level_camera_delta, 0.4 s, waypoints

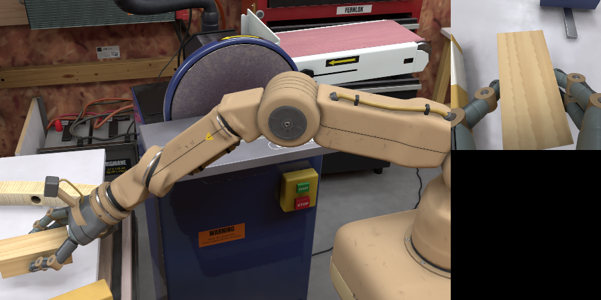R -285 559 584, -82 56 -11, -20 -10 98, 39, tips 0 -26 122, 10 27 123, -10 27 123. Camera 629, -1 55 84, 100 1 0

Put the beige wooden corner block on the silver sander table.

R605421586500500500485t500532486i500473491m500473491
